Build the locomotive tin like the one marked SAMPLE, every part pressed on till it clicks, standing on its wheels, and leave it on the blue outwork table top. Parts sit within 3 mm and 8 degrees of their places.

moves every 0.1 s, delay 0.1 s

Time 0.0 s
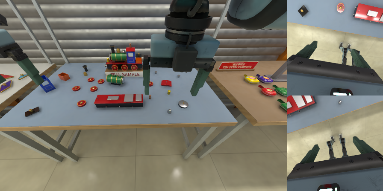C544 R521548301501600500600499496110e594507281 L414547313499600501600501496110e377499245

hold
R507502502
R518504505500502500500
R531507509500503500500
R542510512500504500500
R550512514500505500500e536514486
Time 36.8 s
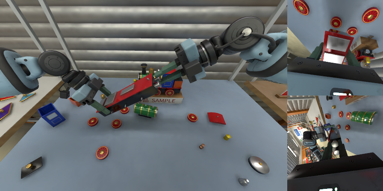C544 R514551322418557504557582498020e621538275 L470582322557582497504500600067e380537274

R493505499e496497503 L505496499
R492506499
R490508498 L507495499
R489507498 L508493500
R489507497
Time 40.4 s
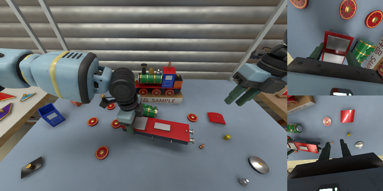C544 R583569311489599500599511496032e638531252 L497601309508600500526498596067e419527296

R515505497500500493500 L503516498500502503500
L500515499
R500500500 L500510500500500499500
L500505500
hold
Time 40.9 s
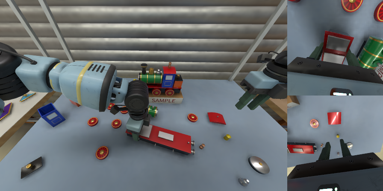C544 R592572309500600500600500497032e640532250 L499609307501600501530499595067e427530298

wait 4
R500501501
hold
hold
hold
L500503500500500500519
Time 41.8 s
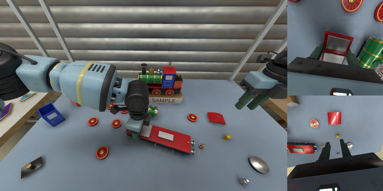C544 R592572309500600500600500497032e640532250 L499609307501600500530500596067e427530298

hold
L500502500
hold
hold
hold
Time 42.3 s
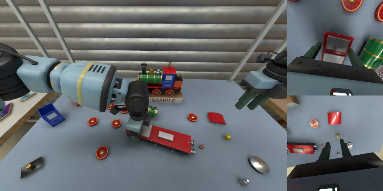C544 R592572309500600500600500497032e640532250 L499609307501600500530499595086e427530298

L500500500
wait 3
L500489500
L498477501
L491473505
L481476510500501500500e483487493
L467482517500502501500e471490490
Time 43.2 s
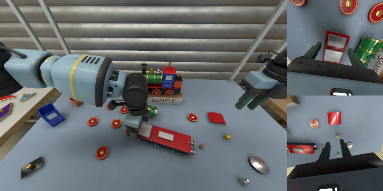C544 R592572309500600500600500497032e640532250 L498602308501600500530499595086e424527297

L455487523500503501500e462495487
L451491525499503500500e461500486
L450491526499503500500e463502485
L450492527500503500500e465504484
L450494526500503501500e471504485
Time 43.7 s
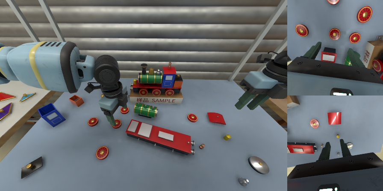C544 R592572309500600500600500497032e640532250 L474594320501600500535500594086e405525290

L450494527500503501500e474503485
L450495527500503500500e477504486
L450496526500503500500e480505487
L450497526500503501500e484505489
L450498527501503501500e488505492
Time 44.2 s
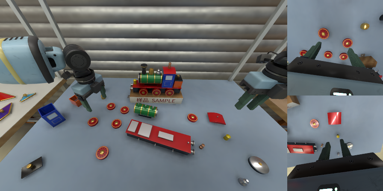C544 R592572309500600500600500497032e640532250 L447591334501600499540500592086e391527282

L450499527501503501500e491505494
L449501527500503500500e494507497
L450503526500503500500e497508500
L453508525500503501500e500509501
L460514522501503501500e503510505
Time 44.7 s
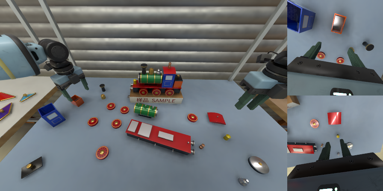C544 R592572310500600500600500497032e640532250 L419591349501600500545500589086e387531279

L477519514
L491520505
L499514501
L500505500500500500500
hold
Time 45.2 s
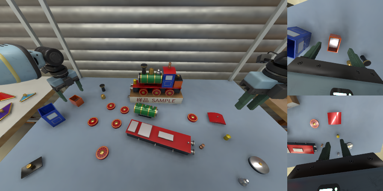C544 R592572309500600500600500497032e640532250 L407600355500600500547500588086e387536281

hold
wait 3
L501499500
hold
hold
hold
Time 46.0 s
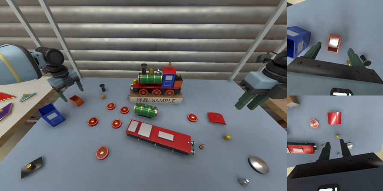C544 R592572309500600500600500497032e640532250 L407600355500600500547500588086e388536281

L499510498500500500489
L499519496500499500500
L499522497
L500519499
L500512499
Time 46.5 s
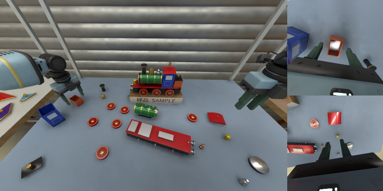C544 R592572309500600500600500497032e640532250 L407607353500600500547500589075e387539281

hold
hold
hold
L500500501500500500460
L500500501500500500460
L500500500500500500460
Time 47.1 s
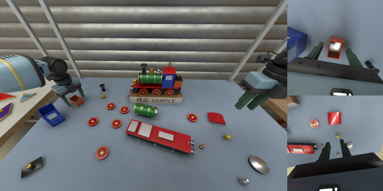C544 R592572309500600500600500497032e640532250 L407609353500600500547500589074e387540281

L500500499500500500460
L500500500500500500460
L500500500500500500490
L500500500500500500490
L500500500500500500490
hold
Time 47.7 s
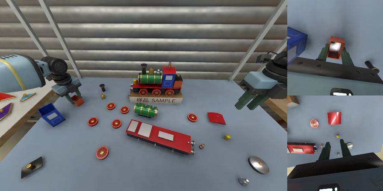C544 R592572309500600500600500497032e640532250 L407609353500600500546500589039e387540281

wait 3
L504491498500502500500
L510482495500506500500e498488497
L524480487500512500500e497487496
L537484480499518500500e498489496
L545487476499521500500e500490498
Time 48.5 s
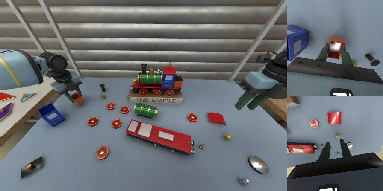C544 R592572309500600500600500497032e640532250 L410604352500600500552500585039e386536280

L547488475500522500500e503490501
L548489474500523500500e505493503
L548490474499523499500e508492505
L549490474499522499500
L548491475499522500500
